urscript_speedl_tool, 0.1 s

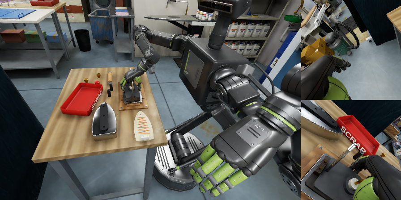R -75 510 679, -2 100 0, -98 -2 -18, 73, tips 15 3 125, 23 91 126, 5 90 125, -10 42 56, -22 41 51. L 165 308 154, -1 100 0, 89 1 45, 96, tips 15 12 123, 21 -106 124, 4 -106 125, -13 -107 122, -28 -104 102. Base. Camera 1406, 4 65 76, 100 -6 0

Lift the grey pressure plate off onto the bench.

speedl(in_tool([0.000, 0.002, -0.029, 0.00, 0.00, 0.00]), a=5) # right
rq_move(102) # right
set_thumb([0.000, 0.000, 0.000]) # right
set_index([0.000, 0.000, 0.000]) # right
set_middle([0.000, 0.000, 0.000]) # right
set_ring([0.000, 0.000, 0.000]) # right
set_little([0.000, 0.000, 0.000]) # right
speedl(in_tool([0.000, 0.000, 0.000, 0.00, 0.00, 0.00]), a=5) # left
rq_move(0) # left
set_thumb([0.000, 0.000, 0.000]) # left
set_index([0.000, 0.000, 0.000]) # left
set_middle([0.000, 0.000, 0.000]) # left
set_ring([0.000, 0.000, 0.000]) # left
set_little([0.000, 0.000, 0.000]) # left
set_base([0.000, 0.000, 0.00])
